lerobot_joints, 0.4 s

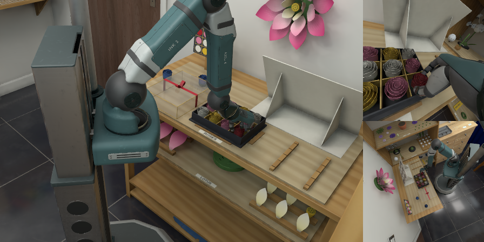R joints -18 38 135 -36 30, 484 168 64, 5 33 -94, 100 -10 2, 23, tips 15 20 124, 15 72 125, 6 44 68. Torso joints 636. Base. Camera 67 -822 859, 15 79 -59, 99 -15 5
{"j1.pos": -17.8, "j2.pos": 38.3, "j3.pos": 135.4, "j4.pos": -35.7, "j5.pos": 29.8, "grip.pos": 24, "thumb_x.pos": 14.9, "thumb_y.pos": 20.1, "thumb_z.pos": 123.8, "index_x.pos": 15.0, "index_y.pos": 71.8, "index_z.pos": 125.3, "middle_x.pos": 6.4, "middle_y.pos": 43.7, "middle_z.pos": 68.0, "t1.pos": 635.7, "forward.pos": 0.0, "left.pos": 0.0, "turn_left.pos": 0.0}

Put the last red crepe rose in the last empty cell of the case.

{"j1.pos": -17.8, "j2.pos": 38.3, "j3.pos": 135.4, "j4.pos": -35.7, "j5.pos": 29.7, "grip.pos": 35, "thumb_x.pos": 14.9, "thumb_y.pos": 13.0, "thumb_z.pos": 123.8, "index_x.pos": 15.0, "index_y.pos": 79.2, "index_z.pos": 125.3, "middle_x.pos": 6.5, "middle_y.pos": 43.7, "middle_z.pos": 71.0, "t1.pos": 635.7, "forward.pos": 0.0, "left.pos": 0.0, "turn_left.pos": 0.0}
